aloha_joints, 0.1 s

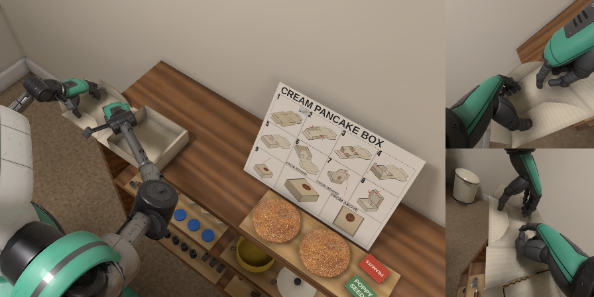R joints 70 -8 -87 55 59 -33 6, 516 252 759, 8 15 -99, 48 86 17, 0, tips 33 78 95, 29 110 121, 5 40 64, -10 37 58, -22 38 55. L joints 4 36 7 109 31 -64 10, 510 370 784, 9 1 -100, -99 -6 -9, 72, tips 15 -4 124, 21 -91 125, 4 -91 125, -13 -92 122, -28 -94 108. Torso joints 222. Base. Camera 13 -578 1948, 45 35 -82, 61 -79 0
[0.078, 0.629, 0.122, 1.910, 0.538, -1.113, 0.177, 0.75, 0.015, -0.004, 0.124, 0.021, -0.091, 0.125, 0.004, -0.091, 0.125, -0.013, -0.092, 0.122, -0.028, -0.094, 0.108, 1.226, -0.138, -1.516, 0.960, 1.024, -0.579, 0.105, 0.00, 0.033, 0.078, 0.095, 0.029, 0.110, 0.121, 0.005, 0.040, 0.064, -0.010, 0.037, 0.058, -0.022, 0.038, 0.055, 0.222, 0.000, 0.000, 0.000]

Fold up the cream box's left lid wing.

[0.002, 0.637, 0.186, 2.007, 0.555, -1.130, 0.191, 0.72, 0.016, -0.007, 0.125, 0.021, -0.091, 0.125, 0.004, -0.091, 0.125, -0.013, -0.092, 0.122, -0.028, -0.094, 0.108, 1.227, -0.150, -1.526, 0.939, 1.041, -0.603, 0.084, 0.00, 0.033, 0.078, 0.095, 0.030, 0.095, 0.125, 0.006, 0.040, 0.065, -0.010, 0.037, 0.058, -0.022, 0.038, 0.055, 0.221, 0.000, 0.000, 0.000]
